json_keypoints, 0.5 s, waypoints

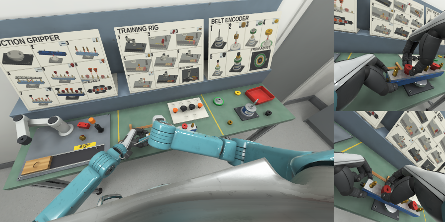R 367 -46 85, 0 1 -100, 98 -19 0, 20, tips 16 30 124, 22 65 125, 4 64 125. L 367 4 45, 0 -79 -62, -100 -1 0, 17, tips 15 -25 124, 14 -69 125, 6 -45 63. Base. Head -14 54. Camera 106 -18 615, 56 -14 -81, -25 -97 0
{"right": {"points": [366.8, -47.3, 205.3, 347.6, -42.1, 85.3, 386.6, -49.8, 85.3], "thumb": [15.6, 29.8, 124.4], "index": [21.6, 65.3, 125.1], "middle": [4.1, 63.8, 124.9]}, "left": {"points": [366.8, 98.7, 119.1, 348.9, 4.1, 45.2, 385.5, 4.3, 45.1], "thumb": [15.0, -25.5, 123.9], "index": [14.4, -69.5, 125.2], "middle": [6.4, -44.8, 62.7]}, "base": [0.0, 0.0, 0.000], "head": [-0.250, 0.950]}

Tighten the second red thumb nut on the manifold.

{"right": {"points": [366.9, -46.3, 204.8, 355.1, -42.8, 84.8, 379.0, -49.3, 84.8], "thumb": [17.0, 37.8, 121.8], "index": [21.3, 60.3, 123.8], "middle": [4.1, 61.3, 124.0]}, "left": {"points": [366.7, 98.8, 119.0, 356.4, 4.2, 45.1, 377.6, 4.3, 45.0], "thumb": [18.5, -60.5, 109.8], "index": [21.0, -33.1, 109.4], "middle": [6.4, -44.9, 62.7]}, "base": [0.1, 0.0, 0.000]}
